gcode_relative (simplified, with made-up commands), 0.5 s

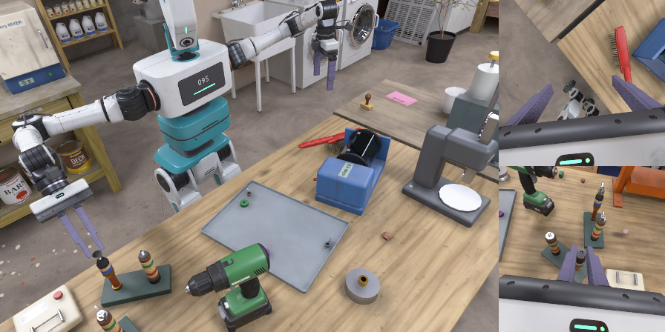R 416 -599 189, 70 -5 -71, -8 -100 0, 20. L 387 398 230, 0 0 -100, 83 -56 0, 128. Base. Camera 1075 -649 832, -58 51 -64, 71 70 -9

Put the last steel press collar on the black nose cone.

T1 G91 G1 X-0.2 Y0.4 Z-14.9 A0.0 B0.0 C0.0 S33.7
